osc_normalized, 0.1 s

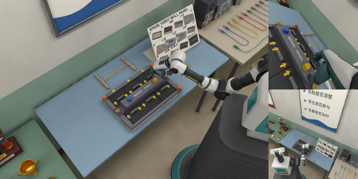R 537 -274 128, 0 0 -100, 100 -5 0, 40, tips 15 19 124, 24 75 125, 6 75 125, -10 40 66, -21 39 59. Base. Camera 357 678 1367, 19 -53 -82, -95 -33 -1

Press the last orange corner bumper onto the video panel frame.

[-0.116, -0.070, 0.004, 0.000, 0.002, -0.120, 0.15, 0.000, 0.000, 0.000, 0.000, 0.000, 0.000, 0.000, 0.000, 0.000, 0.000, 0.000, 0.000, 0.000, 0.000, 0.000, 0.000, 0.000, 0.000]
